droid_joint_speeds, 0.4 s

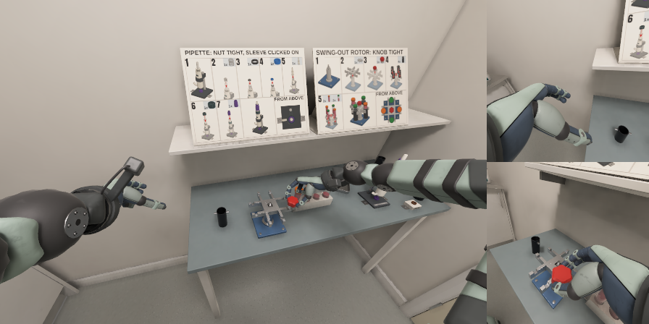R joints 160 41 -12 107 -20 -35 -25, 470 -263 189, -20 54 -81, 94 33 -2, 29, tips 13 18 104, 20 60 105, 5 60 105, -8 37 47. L joints 161 38 73 135 78 -7 61, 426 132 342, 43 -47 -77, -74 -67 0, 72, tips 12 3 105, 20 -81 105, 5 -81 105, -8 -34 56. Torso joints 641. Base. Head -12 35. Camera 139 -19 611, 80 -17 -58, -21 -98 0

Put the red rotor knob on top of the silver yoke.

[-0.12, 0.17, 0.74, -0.08, 0.67, 0.01, -0.01, 0.82, 0.000, 0.000, 0.000, 0.000, 0.000, 0.000, 0.000, 0.000, 0.000, 0.000, 0.000, 0.000, 0.01, 0.00, 0.00, -0.01, 0.00, -0.01, -0.01, 0.11, 0.000, 0.000, 0.000, 0.000, 0.000, 0.000, 0.000, 0.000, 0.000, 0.000, 0.000, 0.000, -0.005, 0.000, 0.000, 0.000, 0.00, 0.00]
